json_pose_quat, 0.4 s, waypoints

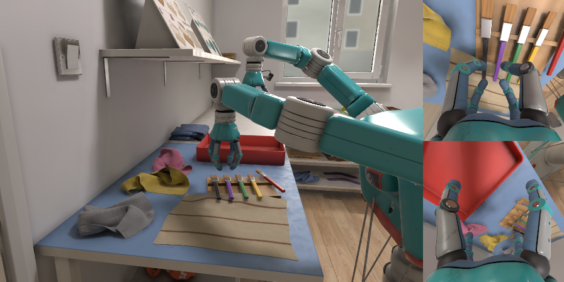R 505 -284 229, 0 0 -100, 0 100 0, 126, tips 0 -73 123, 72 0 123, 0 72 123, -72 0 123. L 568 16 96, 0 0 -100, -41 -91 0, 36, tips 0 25 123, 25 0 123, 0 -25 123, -25 0 123. Base. Camera 464 826 371, 17 -95 -24, -98 -18 0
{"right": {"position": [0.505, -0.284, 0.229], "rotation": [0.001, 0.000, -1.000, 0.000], "gripper": 0.126, "thumb": [0.000, -0.073, 0.123], "index": [0.072, 0.000, 0.123], "middle": [0.000, 0.072, 0.123], "ring": [-0.072, 0.000, 0.123]}, "left": {"position": [0.568, 0.016, 0.096], "rotation": [0.002, -0.978, 0.207, 0.001], "gripper": 0.036, "thumb": [0.000, 0.025, 0.123], "index": [0.025, 0.000, 0.123], "middle": [0.000, -0.025, 0.123], "ring": [-0.025, 0.000, 0.123]}, "base": [0.000, 0.000, 0.000]}

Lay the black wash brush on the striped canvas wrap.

{"left": {"position": [0.592, 0.002, 0.050], "rotation": [0.006, -0.965, 0.261, 0.001], "gripper": 0.038, "thumb": [0.000, 0.026, 0.123], "index": [0.026, 0.000, 0.124], "middle": [0.000, -0.026, 0.124], "ring": [-0.026, 0.000, 0.124]}}
